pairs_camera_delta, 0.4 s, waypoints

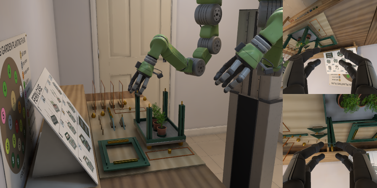R -34 -14 1328, -47 88 9, 22 22 -95, 30, tips 19 -22 146, 18 23 146, -18 23 147, -18 -23 147. L 266 -37 913, -63 71 32, -19 26 -95, 52, tips 18 34 147, 18 -33 146, -18 -33 146, -18 34 146. Base. Camera 550, -1 -96 -27

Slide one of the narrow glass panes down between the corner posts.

R: position x=-17 y=-49 z=+57 rotation rx=-3.7 ry=+11.1 rz=-2.3 grip=+1 thumb thumb_x=+0 thumb_y=+0 thumb_z=+0 index index_x=+0 index_y=+1 index_z=+0 middle middle_x=+0 middle_y=+0 middle_z=+0 ring ring_x=+0 ring_y=+0 ring_z=+0 | L: position x=+0 y=+0 z=+0 grip=+1 thumb thumb_x=+0 thumb_y=-1 thumb_z=-1 index index_x=+0 index_y=+0 index_z=+0 middle middle_x=+0 middle_y=+0 middle_z=+0 ring ring_x=+0 ring_y=+0 ring_z=+0 | base forward=+0 left=+0 turn_left=+0.0
